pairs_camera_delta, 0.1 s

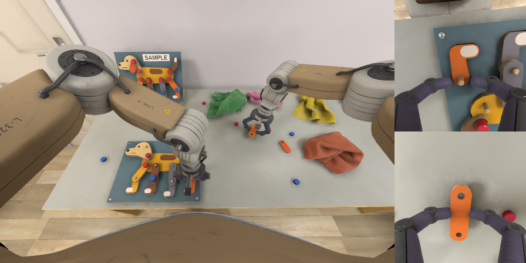R 279 1 661, 0 59 81, -85 -43 32, 22, tips 0 -20 129, 0 19 130. L -20 188 518, 0 62 79, -100 -4 2, 27, tips 0 23 130, 0 -20 130. Base. Head 0 53. Camera 553, 0 -59 -81

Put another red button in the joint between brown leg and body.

R: position x=-47 y=+22 z=-32 rotation rx=-0.1 ry=-8.7 rz=-11.6 grip=-15 thumb thumb_x=+0 thumb_y=+9 thumb_z=-4 index index_x=+0 index_y=-15 index_z=-7 | L: position x=-3 y=-12 z=-7 grip=+5 thumb thumb_x=+0 thumb_y=+2 thumb_z=+0 index index_x=+0 index_y=-3 index_z=+0 | base forward=+0 left=+0 turn_left=+0.0 | head pan=+0.1 tilt=+0.0
